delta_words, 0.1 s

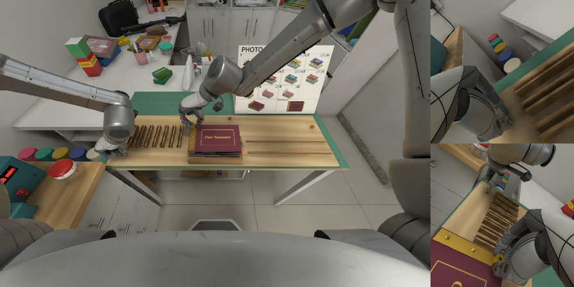R -85 423 383, 1 100 -1, -99 1 13, 8, tips 17 38 134, 26 63 135, 6 62 135, -11 45 63. L -386 513 304, 0 100 0, 100 0 0, 0, tips 17 -43 133, 18 -61 134, 7 -47 79, -11 -44 69. Base. Head 0 55. Camera 536, 0 82 57, 100 0 0

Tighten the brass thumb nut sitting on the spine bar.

R left 2 near 1 cw 31 close 8t502517494i498493497m500494498r500500498 L left 1 down 5 near 1 tipaway 0 open 3t499506502i499495502m500500500r500500500 E500500
